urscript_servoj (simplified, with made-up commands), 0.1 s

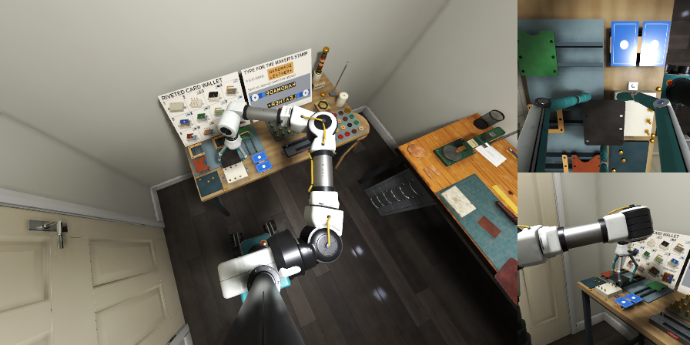R joints 105 27 -106 86 -80 79 81, 571 -41 60, 1 0 -100, -91 41 0, 98, tips 0 -35 199, 30 18 199, -84 48 198. Torso joints 290. Camera 107 -22 968, 34 -11 -93, -30 -95 0
servoj([1.8370, 0.4746, -1.8500, 1.4937, -1.4019, 1.3828, 1.4073])
rq_move(111)
set_thumb([0.000, -0.035, 0.199])
set_index([0.030, 0.018, 0.199])
set_middle([-0.084, 0.048, 0.198])
set_torso([0.290])

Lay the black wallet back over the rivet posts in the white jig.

servoj([1.8587, 0.5319, -1.8601, 1.6746, -1.4169, 1.3685, 1.5271])
rq_move(117)
set_index([0.030, 0.019, 0.199])
set_middle([-0.080, 0.046, 0.200])
